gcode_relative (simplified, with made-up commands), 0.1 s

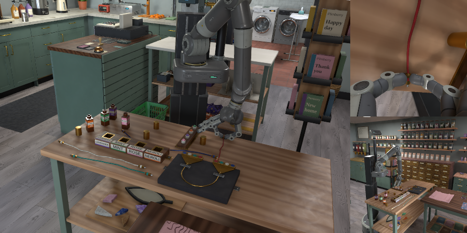R 353 137 6, -5 -19 -98, -22 -95 20, 4, tips 0 -16 157, 30 124 158, 0 12 160, -30 124 158. Base. Camera 1697 -200 746, -90 6 -42, 5 100 5

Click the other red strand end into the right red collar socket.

G91 G1 X0.2 Y0.5 Z2.8 A0.0 B0.0 C0.0 S0.0
M100 (index) 0.0 -1.0 0.9
M100 (ring) 0.0 -0.6 1.7
